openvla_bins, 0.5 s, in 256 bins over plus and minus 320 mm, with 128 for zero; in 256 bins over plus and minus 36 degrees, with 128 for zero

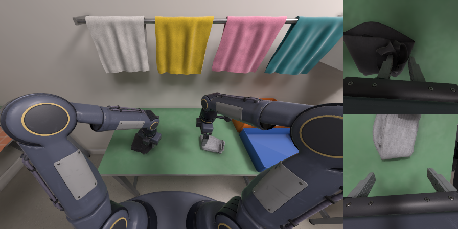R 163 107 619, 0 71 71, -9 71 -70, 110. L -125 172 658, -13 66 74, 92 36 -17, 32. Base. Head 0 45. Camera 622, 0 -71 -71

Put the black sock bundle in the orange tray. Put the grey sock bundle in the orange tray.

128 128 128 128 128 128 254 131 122 120 120 153 126 93 128 128 128 128 128
